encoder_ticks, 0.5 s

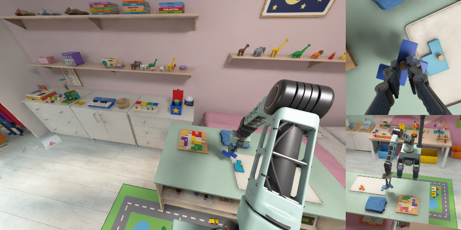R joints 20 45 2 99 -1 28 -9, 554 -169 126, 14 -3 -99, -15 -99 1, 14. Torso joints 441. Base. Camera 5 150 811, 78 14 -61, 17 -98 0
2274,2559,2070,3176,2039,2368,1940,14,441,0,0,2048

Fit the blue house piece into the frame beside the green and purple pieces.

2158,2575,2113,3143,1998,2387,1922,10,441,0,0,2048
